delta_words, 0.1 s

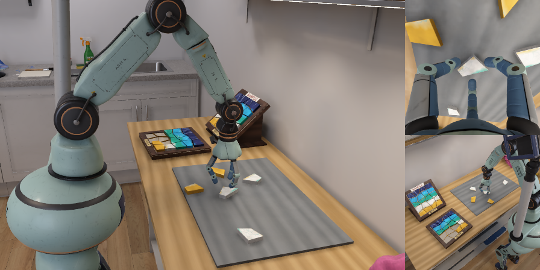R 87 597 1136, -1 100 0, 100 1 1, 51, tips 0 -34 147, 29 17 147, -29 16 146. Base. Camera 654, 1 36 93, 100 -1 0

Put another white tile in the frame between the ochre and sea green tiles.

R right 5 down 5 near 9 tipaway 0 open 1t500500500i500501500m500500500 B500500500
